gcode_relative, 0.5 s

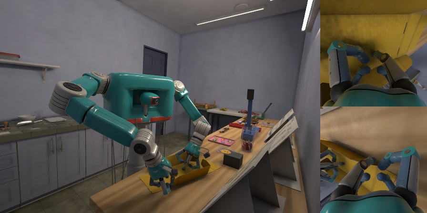R 501 -106 36, 9 52 -85, -58 -66 -47, 6, tips 0 0 123, 20 0 91, 0 19 91, -20 0 91. L 406 54 14, 0 -51 -86, 69 -62 36, 5, tips 0 0 122, 19 0 91, 0 -19 91, -19 0 91. Base. Camera 909 -446 399, -82 56 -13, 55 83 5

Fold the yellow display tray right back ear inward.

T1 G91 G1 X-49.4 Y9.3 Z-0.5 A-3.0 B-3.8 C5.2 S6.6
T2 G91 G1 X0.4 Y1.4 Z-3.1 A0.0 B0.0 C0.0 S5.5
